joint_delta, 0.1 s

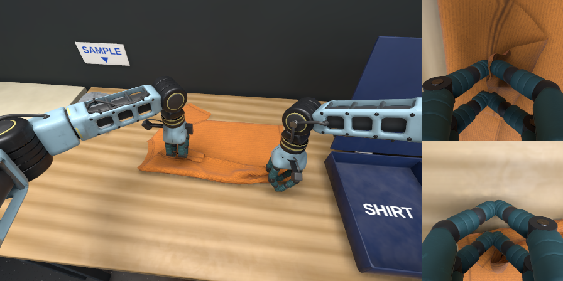R joints 104 33 -125 96 -71 68 143, 448 -156 845, -17 0 -99, -1 100 0, 0, tips 19 -2 131, 19 6 133, -19 5 132, -19 -5 131. L joints 74 33 -83 84 77 -87 -129, 524 148 849, 0 0 -100, 100 1 0, 0, tips 20 5 130, 19 -8 132, -19 -9 131, -19 0 128. Torso joints 669. Base. Head 6 49. Camera 132 8 1366, 65 7 -75, 10 -100 0

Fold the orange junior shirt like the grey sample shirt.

R516519499525500508504501t500497500i500498498m500501500r500500499 L512521511545512475520501t498473482i500543464m500540467r500466471 B500500500 E500500
